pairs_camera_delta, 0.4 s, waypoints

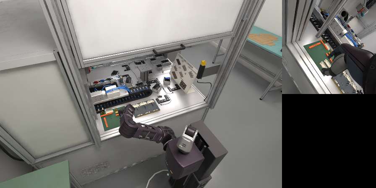R -155 193 1305, -1 72 69, -66 -53 54, 23, tips 13 15 104, 13 64 106, 5 37 62, -8 33 55, -18 33 50. Base. Camera 1252, 0 -72 -69

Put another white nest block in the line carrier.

position x=+2 y=+0 z=+0 thumb thumb_x=+0 thumb_y=+0 thumb_z=+0 index index_x=+0 index_y=+0 index_z=+0 middle middle_x=+1 middle_y=+0 middle_z=+0 ring ring_x=+0 ring_y=+0 ring_z=+0 little little_x=+0 little_y=+0 little_z=+1 | base forward=-61 left=+57 turn_left=-8.4
